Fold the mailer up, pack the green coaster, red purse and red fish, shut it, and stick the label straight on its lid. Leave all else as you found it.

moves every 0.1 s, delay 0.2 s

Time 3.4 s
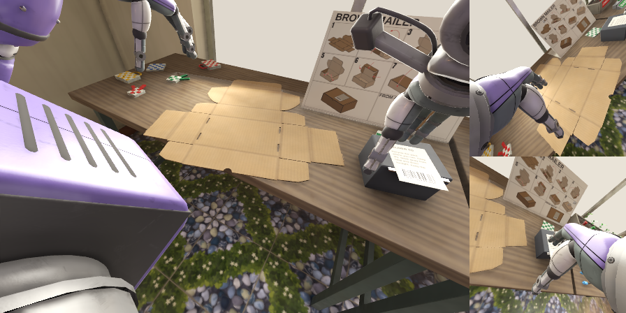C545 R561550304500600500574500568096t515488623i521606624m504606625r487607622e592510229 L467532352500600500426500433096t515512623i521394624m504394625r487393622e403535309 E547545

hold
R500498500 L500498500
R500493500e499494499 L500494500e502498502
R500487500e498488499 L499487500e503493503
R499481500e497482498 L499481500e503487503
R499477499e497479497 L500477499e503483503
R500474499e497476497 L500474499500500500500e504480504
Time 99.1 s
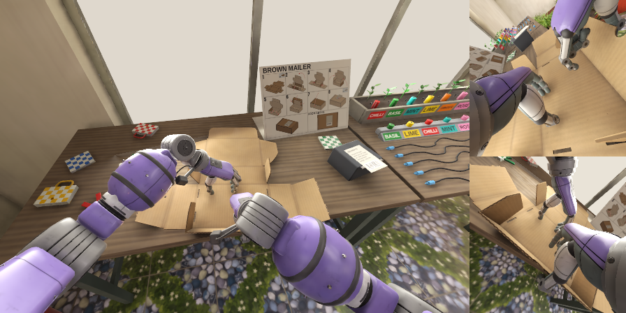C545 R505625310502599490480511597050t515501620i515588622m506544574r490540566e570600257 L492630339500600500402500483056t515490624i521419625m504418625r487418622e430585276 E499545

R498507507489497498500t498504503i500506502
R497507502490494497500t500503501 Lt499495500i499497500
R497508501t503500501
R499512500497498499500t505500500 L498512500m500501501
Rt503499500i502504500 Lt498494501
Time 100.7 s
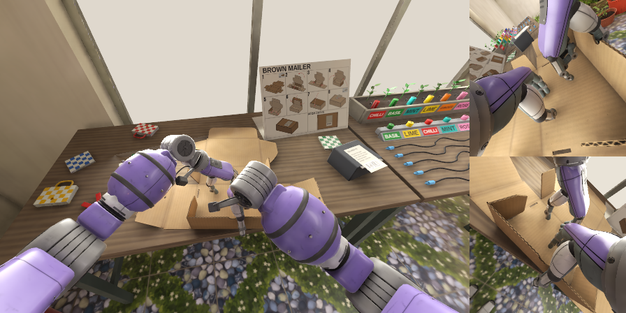C545 R504626313507596474476527593053t517498624i515589626m506544574r490540566e565598263 L491629338500600500402500482035t516474623i520425625m504423625r487418622e428585276 E499545

Rt499502500i506517497 L494473509490489493500t499511502i500496501m500500501
Ri506518497 L493485510489488493500m500496502
Ri506518497 L493493510488488492500
Ri506519497 L493496510488488492500
Ri506519496 L492498511488487492500
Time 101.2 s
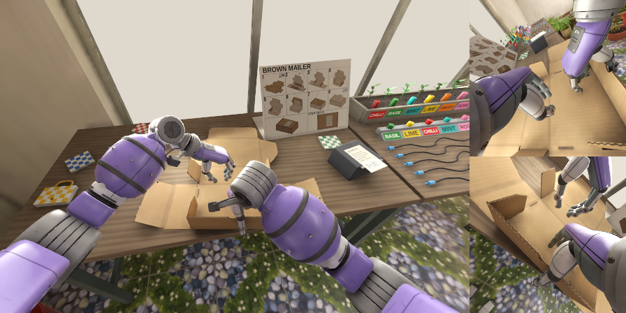C545 R504626313507596473477528593053t517499624i515591626m506544574r490540566e565598263 L489616341511598486406506465033t515476624i521428625m504428625r487426622e428582279 E499545

Rt499501501 L493500511489487493500
L493500510489487493500
Ri506519495 L493500510489487492500
Rt499502500 L493500510488487492500
Rt499501500i502508498 L492500510488487492500
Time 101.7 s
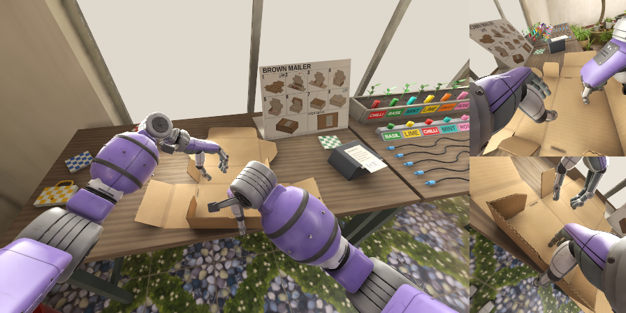C545 R504626313507596474476527593056t516498625i516594626m506544574r490540566e565598263 L486614346530591471418508443038t515480624i521427625m504427625r487426622e429581279 E499545

Rt499504501i499492502m500500499r500500499 L493500510489488493500
Rt499507501i498487502m500500497r500500497 L493501509489488493500
Rt499505501i499488502 L493500509489487492500
Rt500507501i500487502m500500497r500500497 L493500508488487492500
Rt500505501i500488502m500500497r500500497 L493500508489488493500
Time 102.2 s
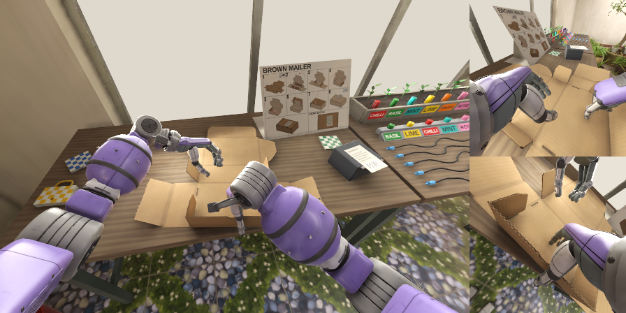C545 R504626313506596474475526593055t515501625i516598625m506544572r490540564e565598263 L484613350550578462435505424038t515480624i521427625m504427625r487426622e429582279 E499545

Rt501503500i500489502m500500497r500500497 L494500508489487493500
Rt501503500m500500497r500500497 L494500508489487493500
Rt500505500i500487501m500500497r500501497 L493500507488487492500
Rt500504500m500500497 L493499508489488492500
Rt500502500i500489501m500500497r500501498 L494500507489488492500
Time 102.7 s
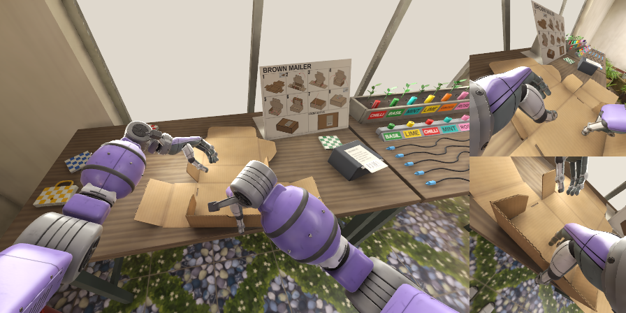C545 R504626314506596474475526593051t515504625i515597625m506544568r490540560e566598263 L481612353569561462455495411038t515480624i521427625m504427625r487426622e429583278 E499545

Rt500499500i500492501m500501498r500501499 L495500507489487493500
Rt500497500i500494501m501500500r500501500 L494501507488487493500
Rt500497500i500495501m500500502r500500502 L493501507488487492500
Rt500497500i500495501m500499504r500499503 L494503507489488492500
Ri500496501m500499504r500499504 L495506506490488493500
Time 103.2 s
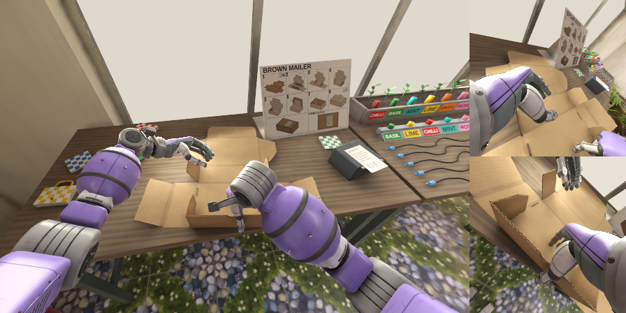C545 R504626314506596474475526593052t515503625i515595625m507544565r490542558e565598263 L478610357585542469475480405038t515480624i521427625m504427625r487426622e428585275 E499545

Rt500499500m500500504 L496508506491490494500
Ri500496501m500500503r500500503 L497512504493493496500
L498514503496495497500
Rt500503500i501494501 L499511502498497499500
Rm500500499r500500499 L500505501499499500500
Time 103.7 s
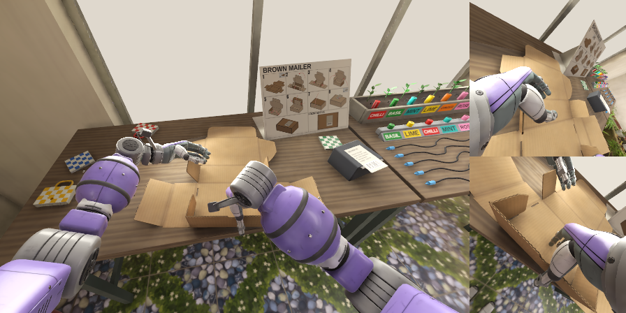C545 R503626313506596474475526593056t515499625i515596625m506544571r490541563e565598263 L476614360594528479489467406038t515480624i521427625m504427625r487426622e429587273 E499545

Rt500503500i500493501
Rt500501500i500495501
hold
Rt499500500i500496501
Rt499499500m500500501r500500501 L500500502
hold
Ri500497501m500500502r500499502
hold
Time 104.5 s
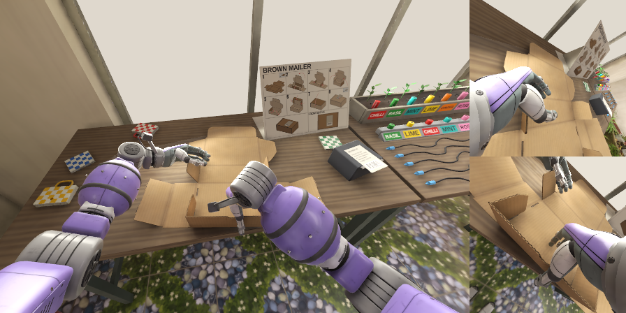C545 R503626313506596474475526593056t515499624i515596625m506543570r490541563e566598263 L476616361594528480491466407038t515480624i521427625m504427625r487426622e430587273 E499545

hold
R504512496493500497500m500500501 L498501495
R504511497492500497500t500501500i500496500 L497500489501499500500
R503511497491501497500t500502500 L498498487506499500500e489511479
R503511497491501498500i500494501m500500499r500501499 L501494487512500499500
R504510497491500498500i501495501 L502493485516499497500
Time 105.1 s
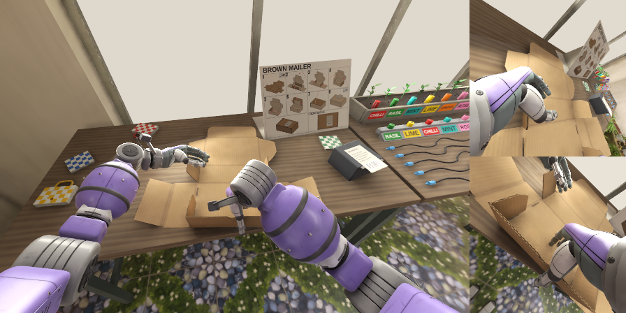C545 R504626313506596472475528592057t515499624i515596625m506543573r490540564e565598264 L475615358594528482492467406038t515480624i521427625m504427625r487426622e427590268 E499545

R504510497491500497500t500501500 L503492483516497494500
R503510497491500497500 L504491481513496492500
R503511497491500497500t499500500i500496501r500499501 L504491480510496491500
R503511496m500500501 L504492478508497491500
L504495476506498493500r500503500
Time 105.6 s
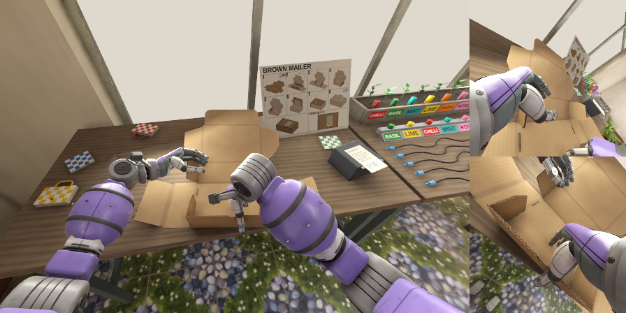C545 R504626314506594467475534591056t516499624i515596624m506543572r490541563e563597266 L476610349597524493494494400038t515480624i521427625m504427625r487425622e427599253 E499545

Ri500497501 L505498474505498494500
L505501476504498495500r500503499
L504503484502499496500r500504499
Rr500500501 L502503494500500498500
Lr499503500
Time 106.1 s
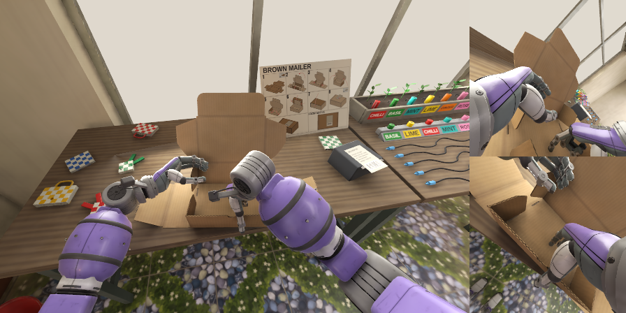C545 R504625314506594466475535590057t515498624i515596625m506543573r490540564e563597266 L478607338599514499498506400038t515480624i521427625m504427625r488425621e430604240 E499545

Rm500500501
L501503499
L502505491501500500500
L502508482503500500500r499503500
L502511478504500500500
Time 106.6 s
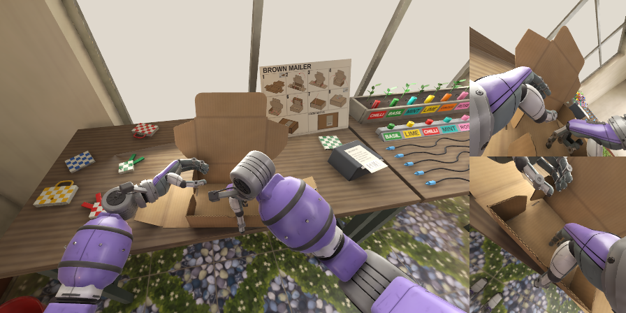C545 R504625314506594466475535590057t515498624i515596625m506543573r490540565e563597266 L479607336599514499498507400038t515480624i521427625m504427625r488426621e430605238 E499545

L502514479505500500500r498503500
L502516485508500499500
L502516491511501499500r498502501
L501517495512501500500
L501516497510500500500e507502501
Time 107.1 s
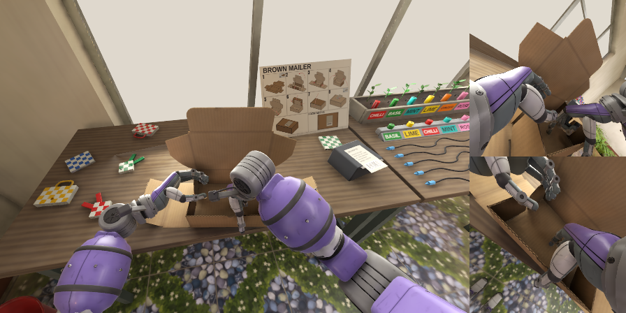C545 R504625314506594466475535590057t515498624i515597625m506543573r490540565e563597266 L479611327599514502498522403038t515480624i521427625m504427625r488425621e435607231 E499545

L501515497505500499500t496502500
Ri500498501m500500501r500500501 L501513497t492506501r498505499
Lt490510501
Lt489512501
R503510495495500498500t500498500i500500501 Lt487512500
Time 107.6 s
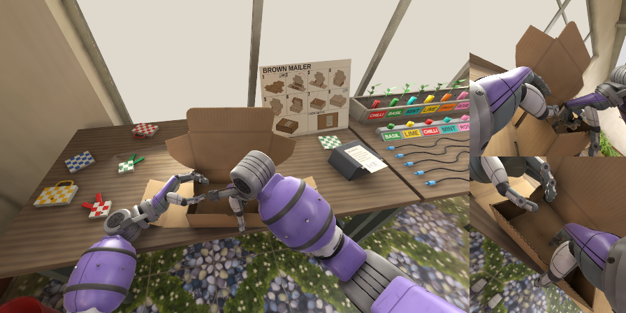C545 R503625314506594466475535590056t515499624i515596625m506543574r490540566e563597266 L479613327599515503497536407030t523472624i521427625m504427625r488426622e436607232 E499545

R504500495500501502500t500494500i500503500e508501496 L501512498499500498500t486513500
R504486495505501506500i500503500 L501511498500500498500t484514499
R504466497510501509500i500502500 L501510497501499498500t484515499
R505455498512501509500 L501510496501499498500t484516499e501500498
R516456500512502510500 L500510496502500498500t485516499r499501500e498499498
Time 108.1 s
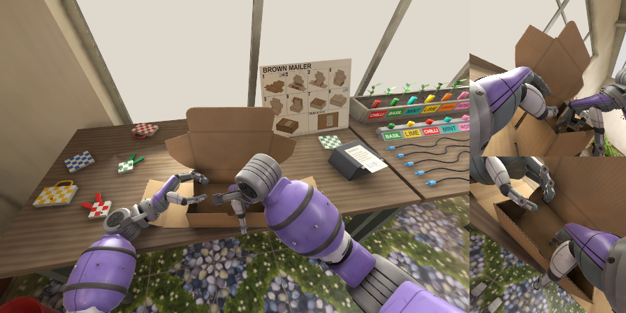C545 R504621312500596472473527593063t515493624i515600625m506543574r490540566e568597263 L479612327599516503497537407032t519474624i521427625m504427625r487428621e436607232 E499545

R528461503512501510500 L500510496502500498500t485517498e499500499
R541475506512501510500 Lt485517498
R548488508512501510500 L500511497t485517498r501500500
R551496509508501506500 Lt486517498r500499500
R552499510 L500512496t486517498r501499500
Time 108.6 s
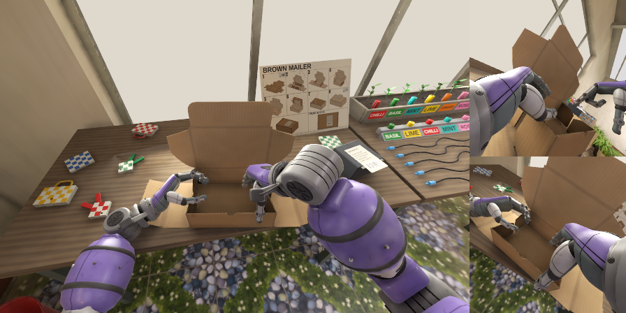C545 R517602315481598495473500596064t515493624i515600625m506543574r490540566e586595252 L479611327599515503497539408035t515477624i521427625m504427625r486428621e433607232 E499545

R550500511500500500500
R549501511 Lt487517498
R551504510 Lt487517497
R550509508
R547515506 Lt487517497
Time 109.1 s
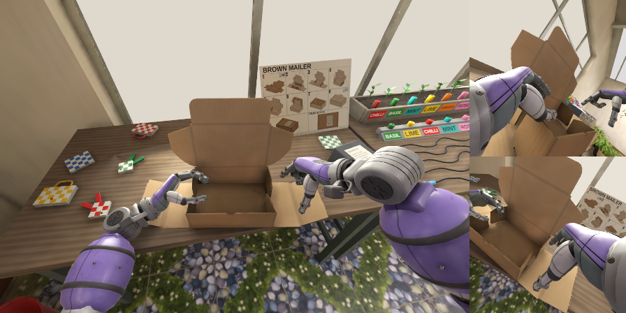C545 R545601320477597500473494596064t515493624i515600625m506543574r490540566e604586240 L479611327599515503497539408036t514479624i521427625m504427625r487426621e433607232 E499545

R545521505
R540524503
R533523502 Lt488514498
R524518501
R516512501
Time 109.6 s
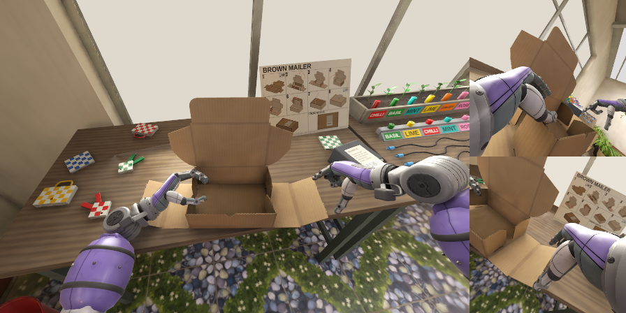C545 R568611322477597500473494596064t515493624i515600625m506543574r490540566e611580230 L479611327599515503497539408039t514481624i521427625m504427625r487426621e433607232 E499545

R508507500 Lt488513498
hold
R500501500 Lt489512498
hold
Lt490512498
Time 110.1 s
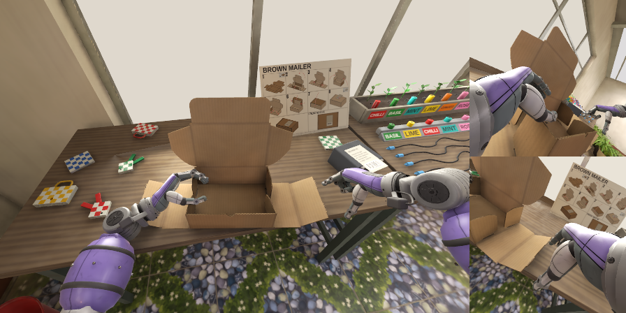C545 R575615323477597500474494596064t515493624i515600625m506543574r490540566e611580229 L479611327599516503497539408038t515480624i521427625m504427625r488426621e433607232 E499545

Ri501501500m500500504r500500501 Lt490512498
Rt500498499i503503499m499503520r500498513 Lt490512498
Rt500496499i505504499m498523541r498511539 Lt490512498
Rt500495499i505505499m498555544r497547553 Lt490512498r500502500
Rm499552528r497564539 Lt490512498
Rm500537508r500546515 Lt491511499
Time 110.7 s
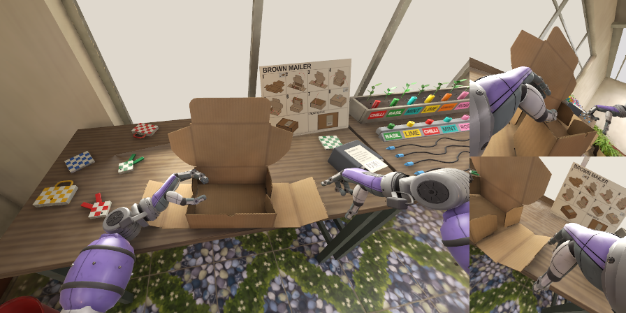C545 R575615323477597500474494596080t515489623i520602626m504567618r488552608e611580229 L479611327599516503497539408035t516477623i521427625m504427625r488426621e433607232 E499545

Rm500517499r501521499
Rm500508499r500511498
R500501501t501503501i500497501m500497500r500502498 Lt490512499
R500506500t500508501i500491501m500489500r500493499 L501512496r499501500
R499512499500500501500t500512501i500488501m500488500r500489500 L501512495499499498500
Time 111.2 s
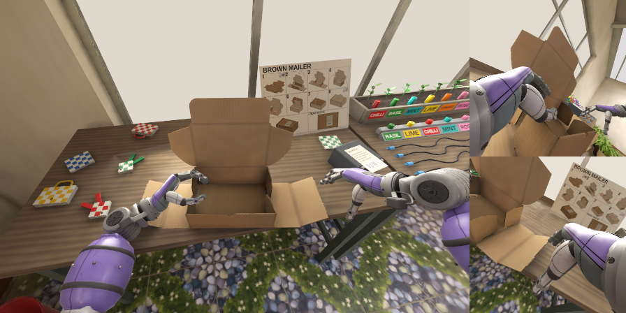C545 R575615323478597500474494596096t515488623i521604625m504605625r488604622e611580229 L479611327599515503497539408034t518476622i521427625m504427625r488426621e433607232 E499545

R499516498t500514501i500489500m500488500r500488500 L501513494497499498500t490514500
R499516499t500512500i500490499m500488500r500489500 L501513494497500498500
R500515499t500503500i500501500m500499500r500495500 L502513494497500498500
R499514499500500501500t501513500i500494500m500496500r500496500 L502513494
R500509499t500504500i500496500 Lt490513499r498502501
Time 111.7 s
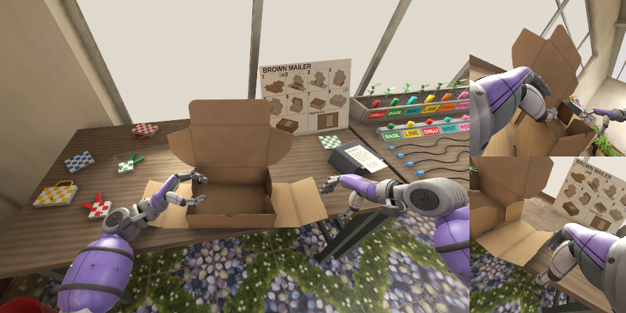C545 R575623322477597500474494596067t515506625i521588625m504587625r488586622e610582227 L479611326599516502496536407034t518476622i521427625m504427625r488426621e432606231 E499545

R500504500i500497500 L500514496499499498500
Rt500502500i500499500 L500514496t489514500
Rt500499500i500499500
Lr499501499
hold
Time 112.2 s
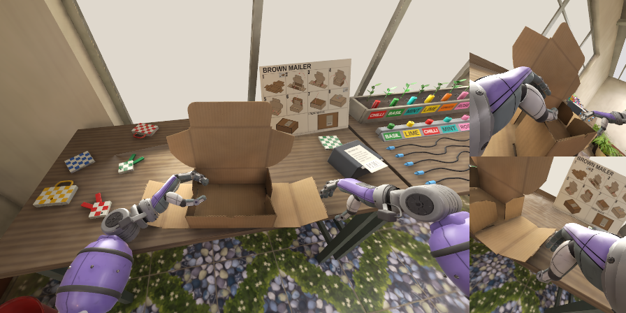C545 R575625322476597500474494596058t515512625i521585626m504584625r488585622e609583227 L479611326599516502497535406035t519477623i521427625m504427625r487427622e432606231 E499545

hold
R499499502
hold
hold
hold
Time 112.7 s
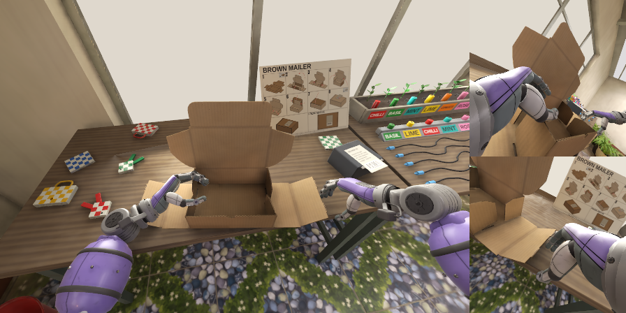C545 R574625322476597500474494596060t515510625i521584626m504584625r488585622e609583227 L479611326599516502497535406035t519477623i521427625m504427625r488427621e432606230 E499545

R493501501 Lt489513499r499500500
R486501501500499500500
R484499502502493500500 L501513496499500497500
R485498502503487500500
R487499502502487501500i502501500 L500513498498499497500t489511499
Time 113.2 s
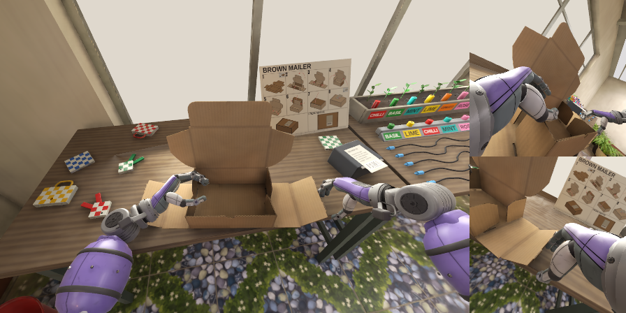C545 R571624323476597501470492595059t515510625i519583625m504584625r488585622e608584228 L479612326599516502496534406037t519479623i521427625m504427625r488426621e432606230 E499545

R489499502502489503500
R491496503503490504500 Lt490507499r497501500
R492496502502490503500i501500500 L500512498t491506500
R490494503503487504500 Lt491505500
R487491505505484504500
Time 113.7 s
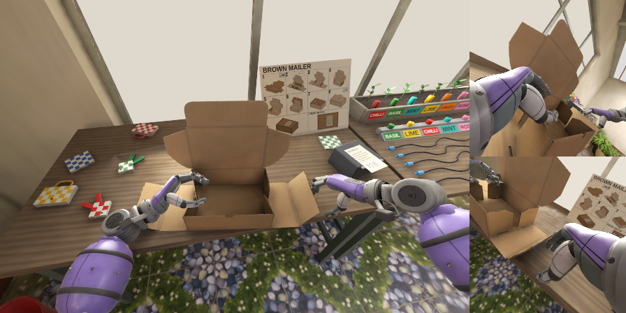C545 R565622323471596500452486586059t515510625i521584626m504584625r488585622e608583232 L479612326599516503497534406038t517481623i521427625m504427625r488426621e432607230 E499545

R485488505506482504500 Lr497502500
R484486505506482505500 Lt493505500
R483484506506482504500
R481482506507482503500 Lr497502500
R476482506507483503500 Lt493504500
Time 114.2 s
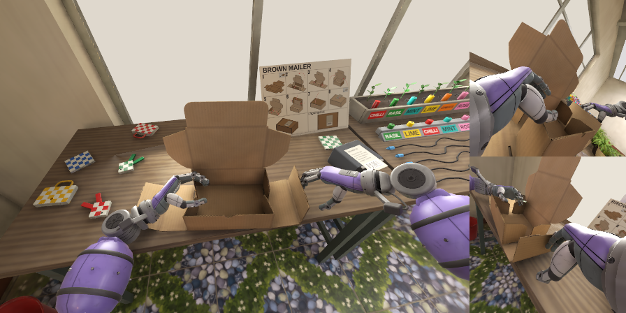C545 R557616326464593500429473565059t515510625i521583625m504584625r488584622e606584240 L480612326599516503497535406038t517480624i521427625m504427625r488426621e432607230 E499545

R473484506507483502500 L500512499497500498500
R470486506507483502500i500503500 Lr497502500
R468489506507483502500
R468494506507483502500i500504500
R469500507507483501500
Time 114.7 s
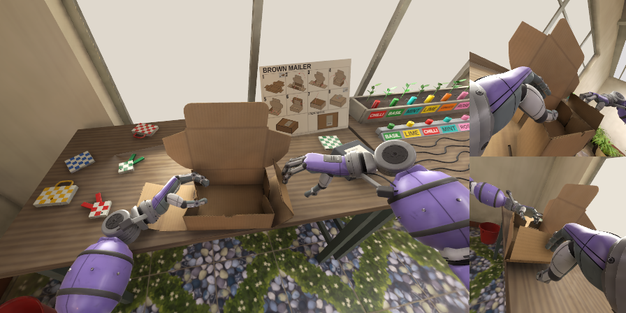C545 R543607328460592500414462535059t515510625i521582625m504584625r488584622e599586253 L480612325599516503497534406038t517480624i521427625m504427625r488426621e432607230 E499545

R471505507507483501500 Lt494504500
R475510506508484501500t500502500i500499500m500497500r500497500
R478514503511489502500t500504500i500497500m500499500
R482516500513495501500t500512499i500492500m500497500r500496500 Lt494503500
R489514500512499496500t501521497i499487499m500494499 L500512500r496501500
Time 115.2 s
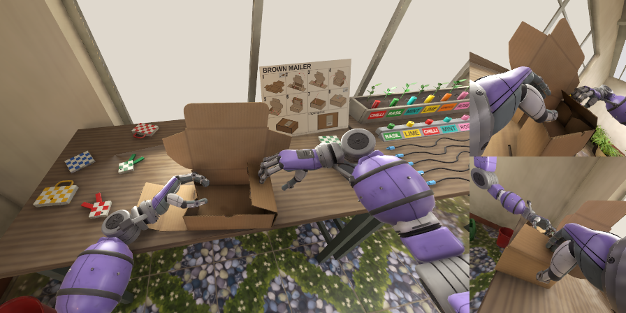C545 R528610331457590503410457503057t515512625i521583625m504582625r488582622e589588263 L480612325599516503497534406038t517481624i521427625m504427625r488427621e432607230 E499545

R495510501509501490500t501523495i499486498m500491498r500497500
R498508502508503487500t501515497i500488498m500491499
R498508503508503488500t499492502i500502501m500500501r500498500
R498509503508503489500t499488503i500502501m500502502r500497500
R498510503508502490500i500501501m500500501r500496500
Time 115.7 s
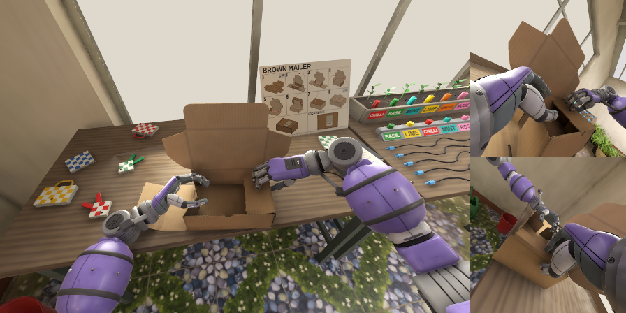C545 R526614331471594520404471498030t516528623i521573625m504573624r488579622e590589260 L480612325599516503497535406038t517480625i521427625m504427625r487426622e432607230 E499545

R500509503509502491500t500497500 Lr497501501
R501509503509502491500t500503500i501500500m500497500
R501510503509502492500t500506499i500498500m500499500r500494500 Lr498501500
R501509503509501493500t500509498i500495499m500499499 Lt494502500
R502509503509501494500
